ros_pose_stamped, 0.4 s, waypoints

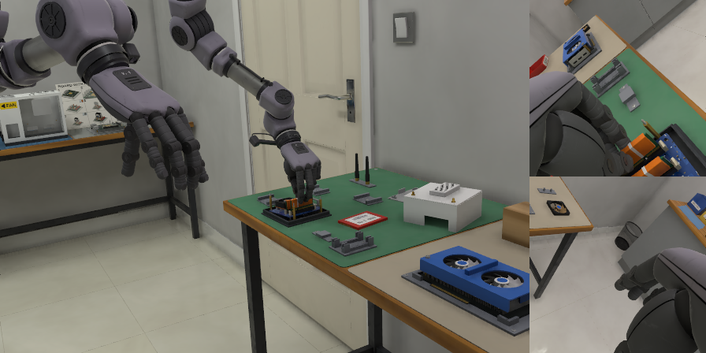R 400 -300 303, 0 0 -100, 100 0 0, 96, tips 15 -12 123, 26 105 124, 5 106 125, -16 106 122, -40 102 103. L 241 342 58, 10 -6 -99, -84 53 -11, 0, tips 15 -40 124, 21 -55 126, 5 -53 125, -12 -42 56, -28 -40 51. Base. Camera 893 -809 475, -53 81 -26, 84 53 -7
right_pose: {position: {x: 0.3999, y: -0.3000, z: 0.3029}, orientation: {x: -0.707, y: -0.707, z: 0.000, w: 0.000}}
right_gripper: {position: 0.0960}
right_thumb: {thumb_x: 0.0150, thumb_y: -0.0121, thumb_z: 0.1231}
right_index: {index_x: 0.0259, index_y: 0.1054, index_z: 0.1244}
right_middle: {middle_x: 0.0050, middle_y: 0.1063, middle_z: 0.1253}
right_ring: {ring_x: -0.0161, ring_y: 0.1062, ring_z: 0.1217}
right_little: {little_x: -0.0397, little_y: 0.1020, little_z: 0.1032}
left_pose: {position: {x: 0.2413, y: 0.3420, z: 0.0577}, orientation: {x: -0.484, y: 0.873, z: -0.048, w: 0.029}}
left_gripper: {position: 0.0000}
left_thumb: {thumb_x: 0.0149, thumb_y: -0.0401, thumb_z: 0.1236}
left_index: {index_x: 0.0211, index_y: -0.0547, index_z: 0.1257}
left_middle: {middle_x: 0.0050, middle_y: -0.0534, middle_z: 0.1247}
left_ring: {ring_x: -0.0117, ring_y: -0.0420, ring_z: 0.0557}
left_little: {little_x: -0.0276, little_y: -0.0396, little_z: 0.0514}
base: {forward: 0.0000, left: 0.0000, turn_left: 0.000}

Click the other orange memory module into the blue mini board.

right_pose: {position: {x: 0.4001, y: -0.2999, z: 0.3029}, orientation: {x: -0.707, y: -0.707, z: 0.000, w: 0.000}}
right_thumb: {thumb_x: 0.0150, thumb_y: -0.0120, thumb_z: 0.1231}
left_pose: {position: {x: 0.2417, y: 0.3421, z: 0.0540}, orientation: {x: -0.483, y: 0.874, z: -0.048, w: 0.030}}
left_thumb: {thumb_x: 0.0199, thumb_y: -0.0762, thumb_z: 0.1036}
left_index: {index_x: 0.0191, index_y: -0.0307, index_z: 0.1138}
left_middle: {middle_x: 0.0050, middle_y: -0.0356, middle_z: 0.1139}
left_ring: {ring_x: -0.0117, ring_y: -0.0430, ring_z: 0.0557}
left_little: {little_x: -0.0276, little_y: -0.0406, little_z: 0.0503}
base: {forward: 0.0002, left: 0.0001, turn_left: 0.000}
